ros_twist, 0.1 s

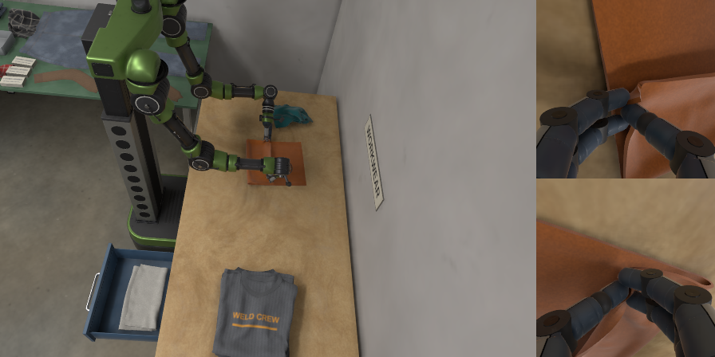R 575 -132 838, -33 19 -93, -79 -60 16, 0, tips 0 -6 144, 12 3 145, -12 7 147. L 542 121 838, 9 -32 -94, -13 -94 31, 0, tips 0 4 145, 12 -5 147, -12 -4 146. Base. Camera 425 -1239 2432, 7 57 -82, 99 3 10

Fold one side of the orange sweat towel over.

right_twist: {linear: {x: 0.003, y: -0.002, z: -0.005}, angular: {x: 0.00, y: 0.00, z: 0.00}}
right_gripper: {position: 0.000}
right_thumb: {thumb_x: 0.000, thumb_y: -0.053, thumb_z: 0.037}
right_index: {index_x: 0.000, index_y: 0.049, index_z: 0.027}
right_middle: {middle_x: 0.000, middle_y: 0.040, middle_z: 0.029}
left_twist: {linear: {x: 0.004, y: -0.002, z: -0.007}, angular: {x: 0.01, y: 0.04, z: -0.03}}
left_gripper: {position: 0.000}
left_thumb: {thumb_x: 0.000, thumb_y: 0.000, thumb_z: 0.000}
left_index: {index_x: 0.000, index_y: 0.000, index_z: 0.000}
left_middle: {middle_x: 0.000, middle_y: 0.000, middle_z: 0.000}
cmd_vel: {linear: {x: 0.000, y: 0.000}, angular: {z: 0.00}}
